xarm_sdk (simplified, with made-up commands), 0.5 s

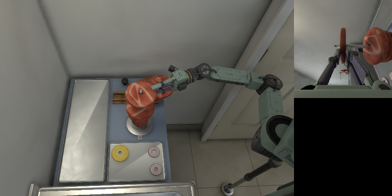R 716 116 277, 38 93 3, 2 3 -100, 15. Base. Camera 388 591 1089, 33 -43 -84, -75 -66 4
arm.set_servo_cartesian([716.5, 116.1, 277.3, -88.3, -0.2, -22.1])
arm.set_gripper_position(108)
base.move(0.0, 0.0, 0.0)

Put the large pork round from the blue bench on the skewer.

arm.set_servo_cartesian([716.5, 115.7, 209.2, -88.4, -0.2, -22.1])
arm.set_gripper_position(84)
base.move(-0.1, -0.2, 0.0)
